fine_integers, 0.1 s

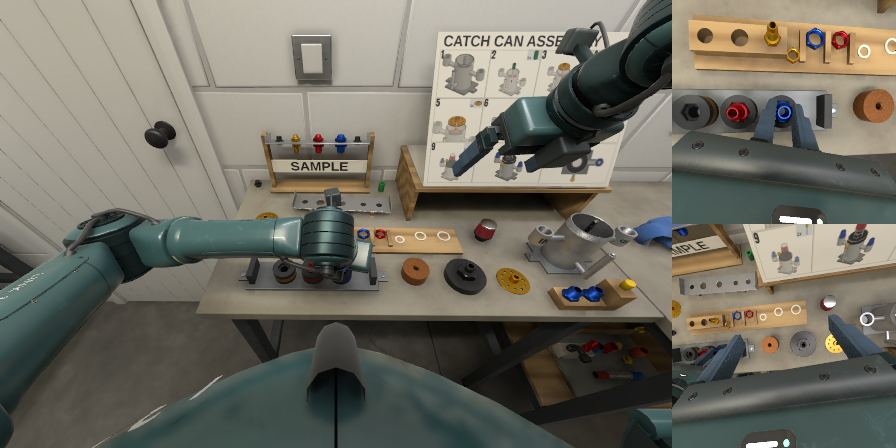R 441 -249 260, 49 5 -87, 9 -100 0, 110. L 406 -11 63, 48 -10 -87, -21 -98 -1, 20. Base. Head 0 46. Camera 110 0 471, 70 0 -72, 0 -100 0
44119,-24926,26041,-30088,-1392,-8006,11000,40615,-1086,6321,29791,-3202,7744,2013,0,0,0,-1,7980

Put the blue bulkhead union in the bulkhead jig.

44114,-24935,26019,-30088,-1392,-8007,11000,40555,-1088,5874,29791,-3200,7748,0,-23,0,1,-19,7972
